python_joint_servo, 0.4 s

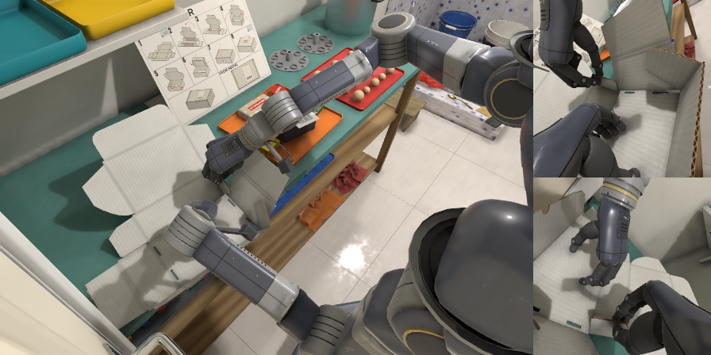R joints 22 77 -105 83 50 -34 13, 559 21 899, 32 -7 -94, 45 89 9, 2, tips 14 38 123, 23 54 124, 7 57 125, -10 43 56, -22 41 51. L joints 1 18 3 89 28 -83 -59, 507 140 838, 9 5 -99, -57 82 -1, 57, tips 15 -10 125, 21 -82 126, 4 -83 125, -12 -84 122, -27 -85 109. Torso joints 606. Base. Camera 162 411 1544, 36 -54 -76, -82 -58 2
right.servo_j([0.390, 1.352, -1.827, 1.453, 0.877, -0.600, 0.235])
right.gripper.move(0.002)
right.move_thumb(0.014, 0.038, 0.123)
right.move_index(0.023, 0.054, 0.124)
right.move_middle(0.007, 0.057, 0.125)
right.move_ring(-0.010, 0.043, 0.056)
right.move_little(-0.022, 0.041, 0.051)
left.servo_j([0.020, 0.321, 0.056, 1.552, 0.497, -1.441, -1.029])
left.gripper.move(0.057)
left.move_thumb(0.015, -0.010, 0.125)
left.move_index(0.021, -0.082, 0.126)
left.move_middle(0.004, -0.083, 0.125)
left.move_ring(-0.012, -0.084, 0.122)
left.move_little(-0.027, -0.085, 0.109)
torso.move(0.606)
base.move(0.000, 0.000, 0.000)

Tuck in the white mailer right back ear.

right.servo_j([0.440, 1.447, -1.787, 1.607, 0.912, -0.692, 0.291])
right.gripper.move(0.023)
right.move_thumb(0.014, 0.025, 0.124)
right.move_index(0.024, 0.066, 0.125)
right.move_middle(0.006, 0.067, 0.125)
right.move_ring(-0.010, 0.041, 0.062)
right.move_little(-0.021, 0.040, 0.056)
left.servo_j([0.024, 0.308, 0.060, 1.529, 0.506, -1.416, -1.051])
left.gripper.move(0.056)
left.move_thumb(0.016, -0.013, 0.125)
left.move_index(0.021, -0.084, 0.125)
left.move_middle(0.004, -0.082, 0.125)
torso.move(0.603)
